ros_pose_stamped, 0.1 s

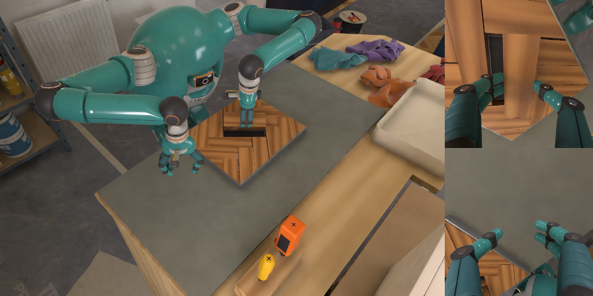R 421 -341 93, 0 0 -100, -70 -71 0, 52, tips 0 -35 146, 12 34 147, -12 34 147. L 389 -28 78, -10 10 -99, -70 70 14, 44, tips 0 31 145, 12 -30 146, -12 -30 147. Base. Camera 898 -661 841, -46 47 -76, 71 71 1
right_pose: {position: {x: 0.4208, y: -0.3408, z: 0.0933}, orientation: {x: -0.926, y: 0.378, z: 0.001, w: 0.001}}
right_gripper: {position: 0.0523}
right_thumb: {thumb_x: 0.0000, thumb_y: -0.0354, thumb_z: 0.1455}
right_index: {index_x: 0.0115, index_y: 0.0341, index_z: 0.1467}
right_middle: {middle_x: -0.0115, middle_y: 0.0340, middle_z: 0.1467}
left_pose: {position: {x: 0.3893, y: -0.0285, z: 0.0781}, orientation: {x: 0.385, y: -0.920, z: -0.064, w: 0.029}}
left_gripper: {position: 0.0441}
left_thumb: {thumb_x: 0.0000, thumb_y: 0.0309, thumb_z: 0.1454}
left_index: {index_x: 0.0115, index_y: -0.0303, index_z: 0.1465}
left_middle: {middle_x: -0.0115, middle_y: -0.0303, middle_z: 0.1465}
base: {forward: 0.0000, left: 0.0000, turn_left: 0.000}

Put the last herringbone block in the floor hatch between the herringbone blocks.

right_pose: {position: {x: 0.4208, y: -0.3409, z: 0.0933}, orientation: {x: -0.926, y: 0.378, z: 0.001, w: 0.001}}
right_index: {index_x: 0.0115, index_y: 0.0346, index_z: 0.1467}
right_middle: {middle_x: -0.0115, middle_y: 0.0345, middle_z: 0.1467}
left_pose: {position: {x: 0.4056, y: -0.0448, z: 0.0751}, orientation: {x: 0.385, y: -0.920, z: -0.063, w: 0.028}}
left_gripper: {position: 0.0292}
left_thumb: {thumb_x: 0.0000, thumb_y: 0.0173, thumb_z: 0.1419}
left_index: {index_x: 0.0115, index_y: -0.0196, index_z: 0.1444}
left_middle: {middle_x: -0.0115, middle_y: -0.0196, middle_z: 0.1445}
base: {forward: -0.0001, left: -0.0001, turn_left: 0.000}
